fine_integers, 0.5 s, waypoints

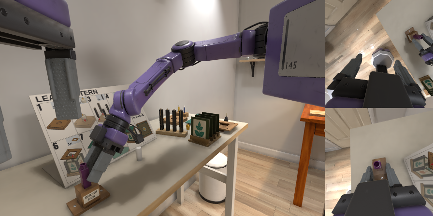R 630 -44 75, 45 46 -77, 71 -70 0, 40. L 560 176 277, 0 0 -100, 0 -100 0, 94. Base. Camera 442 328 319, -1 -98 -22, -100 2 -5
63000,-4416,7501,-25140,-10539,-9160,4039,56047,17560,27681,31416,0,10,9400,0,0,0

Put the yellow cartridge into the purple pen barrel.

61053,-7435,13864,-25021,-11010,-8789,4039,56059,17574,27650,31414,1,12,9400,-5,0,-4
